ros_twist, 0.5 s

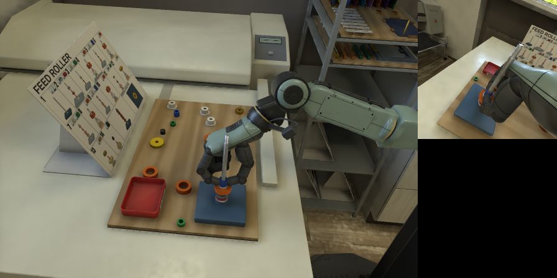R 578 5 89, 6 27 -96, 100 -8 3, 4, tips 23 39 128, 24 71 131, 8 54 76, -14 51 68. Base. Camera 659 532 663, -7 -77 -64, -100 6 3

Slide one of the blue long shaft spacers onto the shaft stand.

twist: {linear: {x: 0.000, y: -0.001, z: 0.000}, angular: {x: 0.00, y: 0.00, z: 0.00}}
gripper: {position: 0.006}
thumb: {thumb_x: -0.002, thumb_y: -0.010, thumb_z: 0.002}
index: {index_x: -0.003, index_y: 0.013, index_z: 0.006}
middle: {middle_x: 0.000, middle_y: 0.000, middle_z: 0.000}
ring: {ring_x: 0.000, ring_y: 0.000, ring_z: 0.000}
cmd_vel: {linear: {x: 0.000, y: 0.000}, angular: {z: 0.000}}
